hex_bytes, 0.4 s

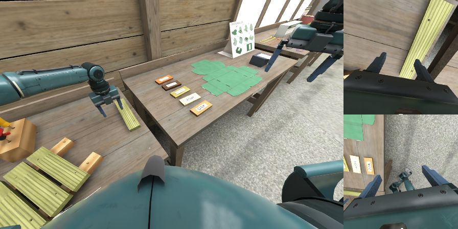R 392 186 364, -1 100 1, 84 1 -54, 110. L -303 419 414, -1 100 0, 77 1 64, 76. Base. Camera 503, 0 73 68, 100 0 0

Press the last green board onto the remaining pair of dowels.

8008008008008008000008DEA168587FA8058C94F5800800800
